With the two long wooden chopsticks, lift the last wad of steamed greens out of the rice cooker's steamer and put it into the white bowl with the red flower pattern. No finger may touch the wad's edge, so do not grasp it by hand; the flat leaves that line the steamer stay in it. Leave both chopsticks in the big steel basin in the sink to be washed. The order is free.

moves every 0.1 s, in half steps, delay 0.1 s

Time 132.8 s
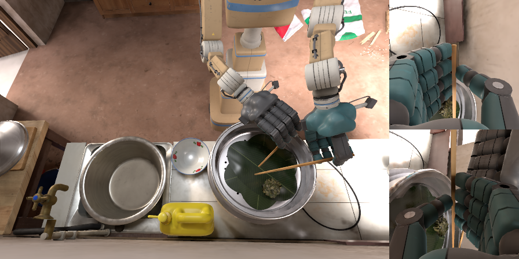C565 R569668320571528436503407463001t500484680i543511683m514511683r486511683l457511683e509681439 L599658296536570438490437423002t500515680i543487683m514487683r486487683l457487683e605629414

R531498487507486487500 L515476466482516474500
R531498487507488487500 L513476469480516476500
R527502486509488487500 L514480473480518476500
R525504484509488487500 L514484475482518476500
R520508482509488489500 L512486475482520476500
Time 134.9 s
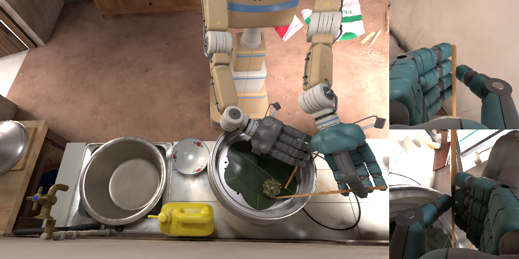C565 R581675308590518459493416446001t500484680i543511683m514511683r486511683l457511683e515651418 L603653273532526409438434458002t500515680i543487683m514487683r486487683l457487683e608635414

R495502514505500506500 L514508519506498503500
R489500515503502506500 L515508529509492505500
R486496517503500506500 L509502537509490505500
R486494519503500506500 L506504540509490505500
R488490523503500506500 L505504536509492505500
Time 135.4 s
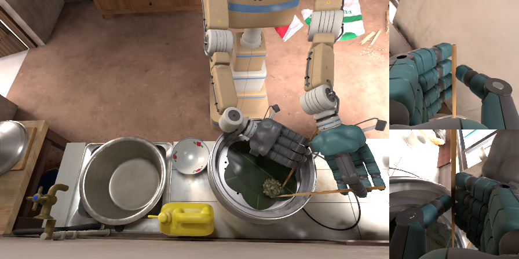C565 R578677307589523460497417444001t500484680i543511683m514511683r486511683l457511683e513650418 L605656276536534413443434451002t500515680i543487683m514487683r486487683l457487683e608636414

R488496527503500506500 L501502534507494505500
R489494529500500504500 L497504532505494506500
R489494529500500504500 L495504531505494508500
R486494527503500506500 L497506530507494507500
R484494526505498506500 L497508530505494508500
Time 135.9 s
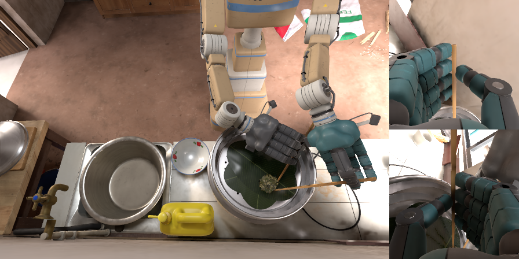C565 R575677312587529460501418442001t500484680i543511683m514511683r486511683l457511683e509661423 L604659282539541418450434444002t500515680i543487683m514487683r486487683l457487683e607639416

R484496524505498506500 L497508530505494510500
R482494522505498508500 L495512529505496510500
R482494522505498508500 L494512527505496510500
R480494522505498508500 L492512527505496510500
R480494520507500507500 L492510525503498510500
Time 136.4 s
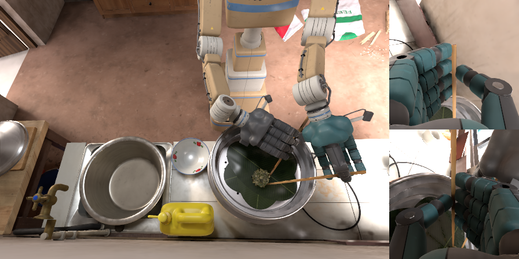C565 R569677317585537463507421438001t500484680i543511683m514511683r486511683l457511683e505664425 L602663287539548422459433438002t500515680i543487683m514487683r486487683l457487683e606644417

R480492518507500507500 L492512521503500508500
R481494516507500507500 L492512519501500508500
R481494516507500507500 L490510517501500508500
R481494514507500507500 L489510515501502508500
R481494510507502507500 L487506513499504506500
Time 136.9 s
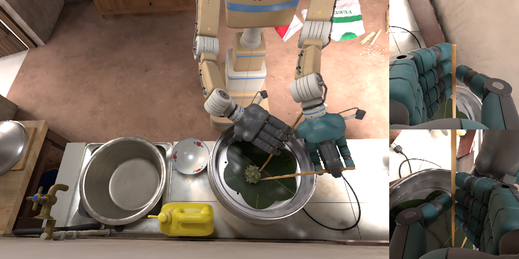C565 R563677320582545465512426433001t500484680i543511683m514511683r486511683l457511683e501664426 L598667291535553423465431437002t500515680i543487683m514487683r486487683l457487683e606649419

R483494510507504507500 L487508513499504506500
R483496508507504507500 L485506509497504506500
R482498506507506509500 L485506507494504505500
R484498501505508512500 L484508505494506505500
R486500501503508512500 L484506503494508505500
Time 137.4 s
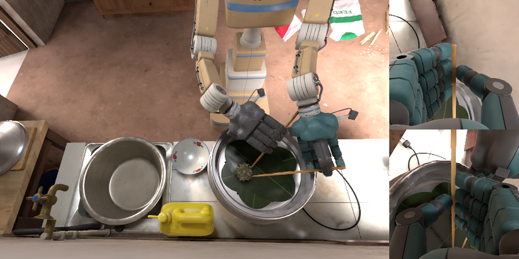C565 R557677321577553464514432428001t500484680i543511683m514511683r486511683l457511683e499664426 L593670293529552420466427440002t500515680i543487683m514487683r486487683l457487683e605654422

R488502499501508512500 L486504501494508505500
R488504497499508512500 L486504499494508505500
R492504497499508510500 L486502497494506503500
R494504499499506510500 L488502499494506503500
R498500500499504506500 L494498501
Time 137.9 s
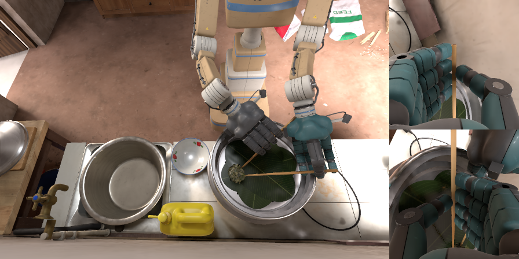C565 R553679320568561459515434427001t500484680i543511683m514511683r486511683l457511683e500665426 L588672291522549416465423446002t500515680i543487683m514487683r486487683l457487683e605657423

hold
hold
hold
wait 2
R503496506
L502494504i500498502m500512494r500512494l500512494
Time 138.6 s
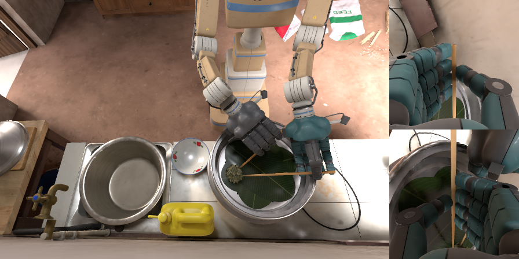C565 R553679319566562458516434427001t500484680i543511683m514511683r486511683l457511683e500665427 L588673291521548415464423447002t500515680i543487683m514487683r486487683l457487683e605657423

hold
hold
hold
R506498499496508498500 L500500502502502502500
R508502495489516495500 L498502496
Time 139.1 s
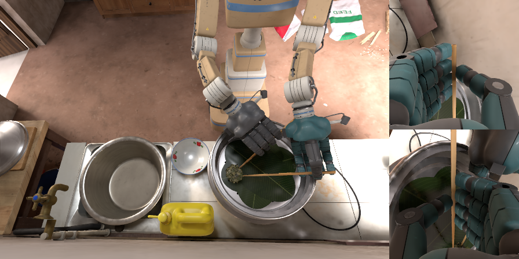C565 R553679319565561456514433427001t500484680i543511683m514511683r486511683l457511683e501666427 L588673290520549415465423447002t500515680i543487683m514487683r486487683l457487683e605656423

R505506491486522495500 L495504494502502504500
R501506488484524495500 L489506493504504504500
R495506490488518497500 L486508495502504504500
R488506495494508501500 L484506499500502504500
R482502498500500504500 L482506504
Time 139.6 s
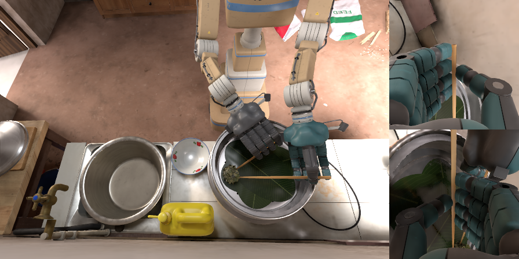C565 R552682316559554439500425434001t500484680i543511683m514511683r486511683l457511683e502675434 L584676287517551416466423446002t500515680i543487683m514487683r486487683l457487683e604650420

R480500498502496504500 L480500504498502502500
R480498498504496504500 L482500506
R482498500505496506500 L487500507498500502500
R484496501 L489496507498500502500
R486496501502498504500 L491498507
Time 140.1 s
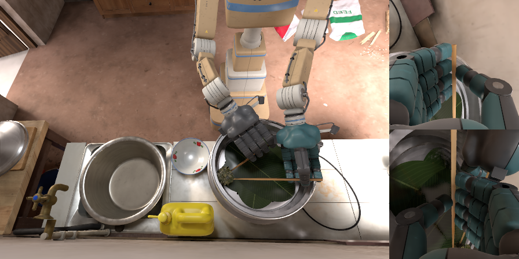C565 R546683314558558443505427432001t500484680i543511683m514511683r486511683l457511683e499672431 L578677286516551415467422447002t500515680i543487683m514487683r486487683l457487683e601646420

R488498501505496506500 L491496507498502502500
R490496501505496506500 L491496507
R490498501504498504500 L493496509498500502500
R490498501502498504500 L493492511496500502500
R490496501503496506500 L495496514
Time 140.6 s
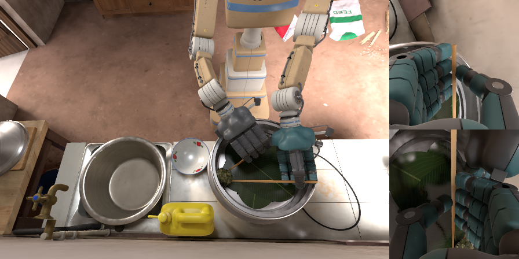C565 R542683314558562447510430429001t500484680i543511683m514511683r486511683l457511683e497668429 L574678284515549414468420449002t500515680i543487683m514487683r486487683l457487683e598639419

R492498503503496506500 L499498516496502502500
R494498503502498504500 L501494516
R496498502502498504500 L504500518
R498494502
hold
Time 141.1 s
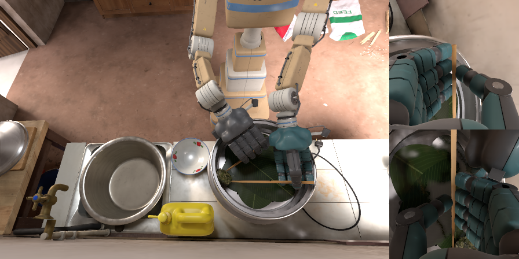C565 R540684313557565450514432428001t500484680i543511683m514511683r486511683l457511683e497665427 L573678284514548413468419450002t500515680i543487683m514487683r486487683l457487683e597639419

hold
hold
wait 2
L508492517
hold
hold
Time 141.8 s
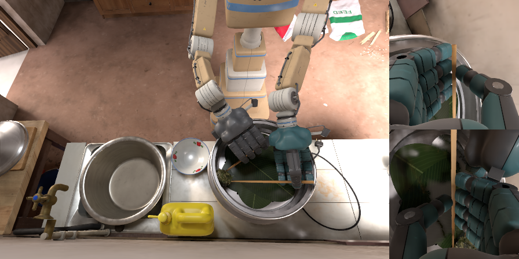C565 R540684313557565450514432428001t500484680i543511683m514511683r486511683l457511683e497665427 L573678285514548413468419450002t500515680i543487683m514487683r486487683l457487683e598640419

hold
R500496504 L505492514498500502500
R500494502 L505490514498502502500
R498494500 L505488514498502500500
R498492500 L505492514498502500500
R498492500500500502500 L501488512496502502500
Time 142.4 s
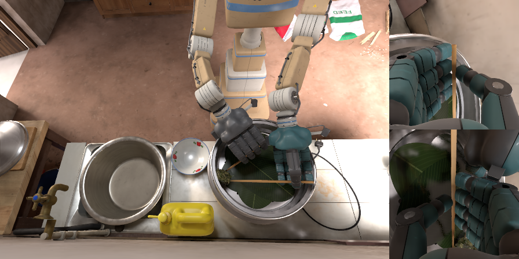C565 R540683313557565450514432428001t500484680i543511683m514511683r486511683l457511683e496664427 L572678284514547413468419451002t500515680i543487683m514487683r486487683l457487683e598641419

R498492500500498504500 L503492512
R498492502501498506500 L503492512496502502500
R498494502503498508500 L503492512496502502500
R500498504503498508500 L503498514496502504500
R500498502501498506500 L503494512
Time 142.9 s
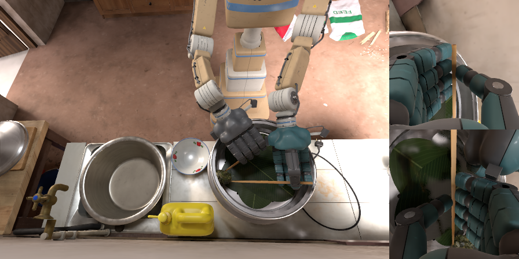C565 R538683312554569452518434427001t500484680i543511683m514511683r486511683l457511683e497661425 L571677283512545411469417454002t500515680i543487683m514487683r486487683l457487683e598642419

R498500502501498506500 L503502514496502504500
R496500502501498506500 L501496514
R498500504501498506500 L503500516498502502500
hold
hold
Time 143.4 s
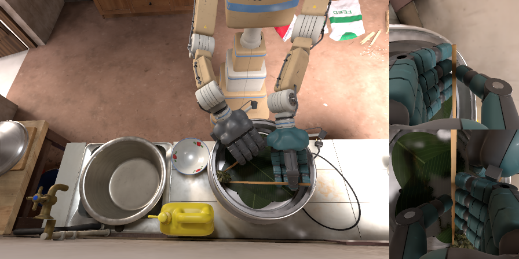C565 R537684312551572453523436427001t500484680i543511683m514511683r486511683l457511683e498660424 L570678283509543410471415457002t500515680i543487683m514487683r486487683l457487683e598643420

hold
hold
L507494515
hold
R501494506498498498500 L507492515498502500500
R501492510495498494500 L507488513496504500500
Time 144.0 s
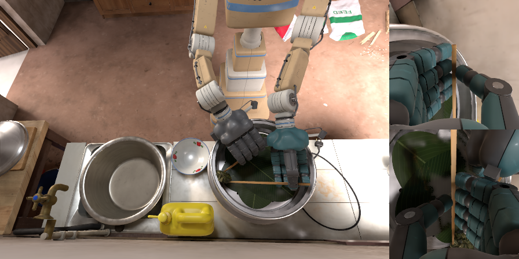C565 R537684312552571453523435427001t500484680i543511683m514511683r486511683l457511683e497660424 L570678283509542410470415457002t500515680i543487683m514487683r486487683l457487683e598644420

R499492510493498495500
R501492508491498495500 L507490511
R503492506493500495500
R502496504494502497500 L507492513502498502500
R502492504494502499500 L508492517504498504500
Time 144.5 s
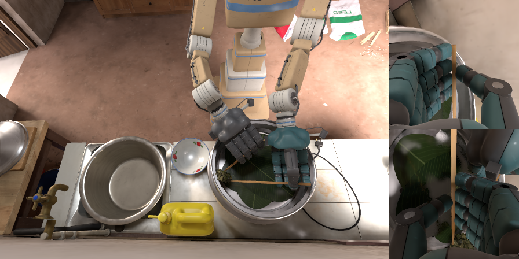C565 R537683313555566449520430432001t500484680i543511683m514511683r486511683l457511683e495664427 L570678283508542410470414458002t500515680i543487683m514487683r486487683l457487683e599645420

R502492504494502497500 L508490517504496504500
R500490504494502497500 L508494517504496504500
R500490502494502497500 L506490518504498504500
R502490502494504499500 L508494517504498504500
R502492502494504499500 L507492513504498504500
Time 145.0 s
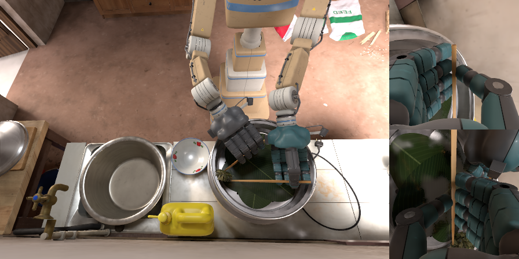C565 R536682313556561444516426435001t500484680i543511683m514511683r486511683l457511683e494668430 L570677285510546412475415453002t500515680i543487683m514487683r486487683l457487683e599645420

R504492504492504499500 L505492512505500506500
R504494504492504501500 L505492514502500504500
R504494502494504501500
R504494502496502500500 L505492514500500502500
hold
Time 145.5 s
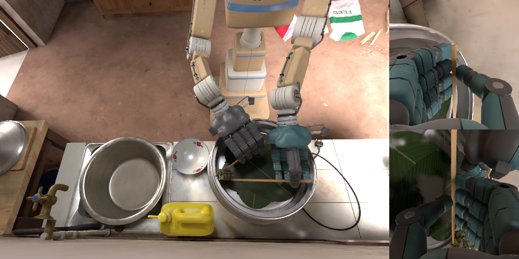C565 R537681312554558439514422439001t500484680i543511683m514511683r486511683l457511683e494671432 L570677285510548413477416451002t500515680i543487683m514487683r486487683l457487683e599644420

R502496504498500500500
hold
hold
R500492504498502496500 L503484514502500496500
R500488504495502494500 L501476516503498494500
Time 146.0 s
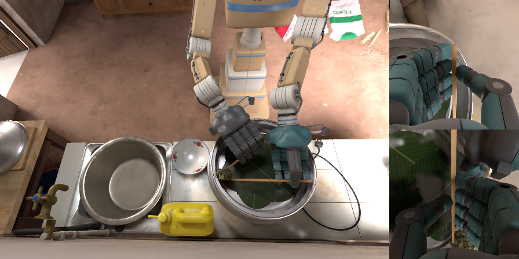C565 R537680312554556437512421440001t500484680i543511683m514511683r486511683l457511683e494672433 L570676285511549413477417450002t500515680i543487683m514487683r486487683l457487683e599643420

R500486504493502495500 L500472518504496496500
R503484506489502495500 L506480520504496498500
R505484508490502497500 L510484519506496499500
R509488507492502499500 L514488519506496501500
R513488507494502499500 L518486518504496504500
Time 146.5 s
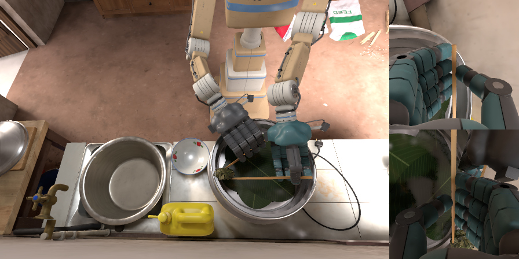C565 R537678313555549432508416446001t500484680i543511683m514511683r486511683l457511683e493675436 L570672287515552416477419445002t500515680i543487683m514487683r486487683l457487683e597639419

R517490509496500498500 L520492520504498504500
R519490508496500498500 L522492518504498502500
R519488506496500498500 L522492516504498502500
R516486505496500500500 L519490514504498504500
R514484503494500501500 L519492514505496506500
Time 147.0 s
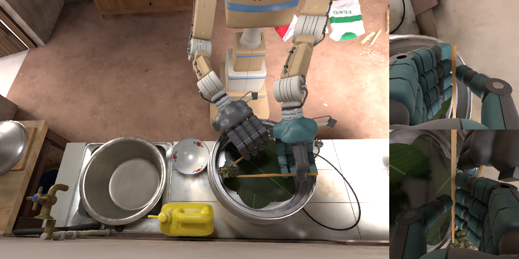C565 R541675314555546430507414449001t500484680i543511683m514511683r486511683l457511683e496678437 L575671290516557419481421441002t500515680i543487683m514487683r486487683l457487683e600643419

R516482503494500501500 L519490514507494505500
R516484503494500501500 L521488514509492505500
R521486506492500499500 L524488520509492505500
R525492510492500499500 L529490528510492503500
R525492512492500499500 L527492530510490503500
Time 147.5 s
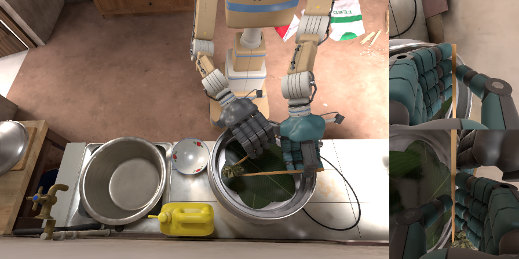C565 R546673314555541427506411454001t500484680i543511683m514511683r486511683l457511683e499680438 L580669293519564425489426434002t500515680i543487683m514487683r486487683l457487683e602642418

R525490512492500499500 L527490530510488503500
R523492512494498499500 L525492530512490503500
R523490512494498499500 L522490526510492503500
R519492512494498499500 L520490522508492501500
R515492511496498498500 L518492520508494501500
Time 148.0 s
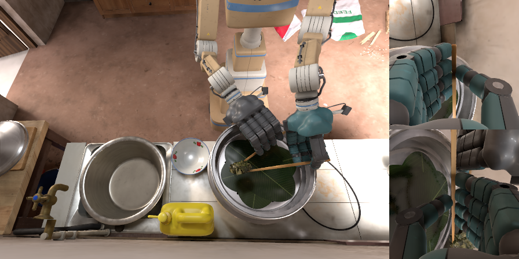C565 R552671317556536426505408460001t500484680i543511683m514511683r486511683l457511683e503683441 L586668299524571434497432427002t500515680i543487683m514487683r486487683l457487683e603642417

R509492507 L511492513
hold
L503498506
hold
R502496502498500500500
hold
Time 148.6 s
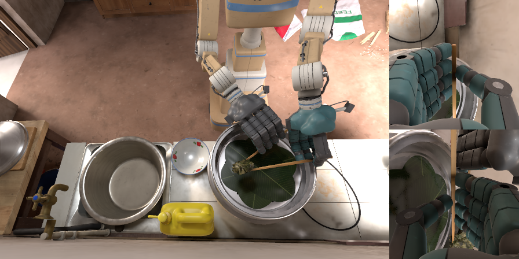C565 R553671317557535426505408461001t500484680i543511683m514511683r486511683l457511683e503684442 L587667300524572435498434425002t500515680i543487683m514487683r486487683l457487683e604641417

L503498506
L502498504
hold
hold
hold
